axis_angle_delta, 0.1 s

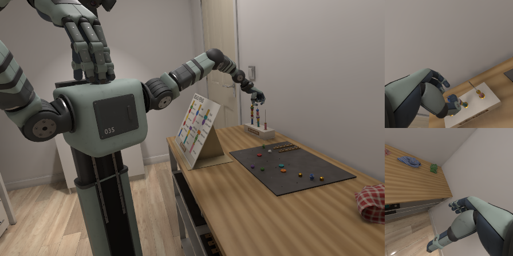R 515 -220 468, 0 0 -100, 100 0 0, 81, tips 13 -10 103, 18 89 104, 3 90 105, -11 90 102. L 160 813 175, 17 -3 -98, -25 -97 -1, 12, tips 14 -22 91, 14 -56 92, 6 -37 62, -8 -34 55. Base. Camera 886 -377 482, -70 65 -28, 70 71 -9

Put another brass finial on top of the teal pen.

right position: 0.2 0.0 -0.1; rotation: 0.96 0.22 0.18 0.1
left position: 4.1 -3.5 0.1; rotation: -0.26 0.96 -0.06 0.7; thumb: 0.0 0.1 0.0; index: 0.0 0.0 0.0; middle: 0.0 0.0 0.1; ring: 0.0 0.0 0.0
base: 0.0 0.0 0.0
